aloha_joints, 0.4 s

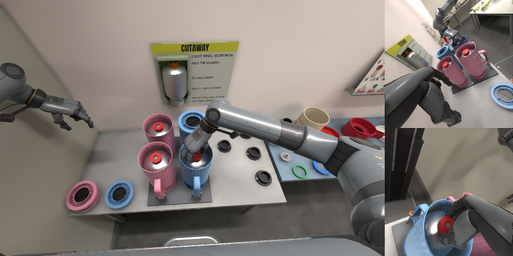R joints 43 45 -58 106 92 -70 -64, 440 -35 276, 1 0 -100, -50 86 0, 38, tips 17 19 124, 26 74 125, 6 74 125, -13 42 56. L joints 31 78 -32 84 117 -75 -73, 538 407 377, 0 0 -100, -22 98 0, 43, tips 17 -5 124, 27 -87 125, 6 -44 74, -13 -41 66. Torso joints 801. Base. Camera 125 -4 869, 61 -3 -79, -5 -100 0
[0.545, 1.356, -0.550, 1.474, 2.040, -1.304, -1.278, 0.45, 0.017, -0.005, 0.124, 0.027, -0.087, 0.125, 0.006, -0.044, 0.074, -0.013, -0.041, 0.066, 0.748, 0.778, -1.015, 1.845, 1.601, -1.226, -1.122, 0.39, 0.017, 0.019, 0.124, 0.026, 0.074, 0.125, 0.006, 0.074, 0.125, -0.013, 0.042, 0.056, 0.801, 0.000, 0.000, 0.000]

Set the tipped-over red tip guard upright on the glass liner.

[0.545, 1.356, -0.550, 1.474, 2.040, -1.305, -1.278, 0.45, 0.017, -0.006, 0.124, 0.027, -0.086, 0.125, 0.006, -0.044, 0.074, -0.013, -0.040, 0.066, 0.748, 0.778, -1.015, 1.844, 1.602, -1.226, -1.123, 0.47, 0.016, 0.015, 0.124, 0.026, 0.077, 0.125, 0.006, 0.077, 0.125, -0.013, 0.042, 0.056, 0.801, 0.000, 0.000, 0.000]
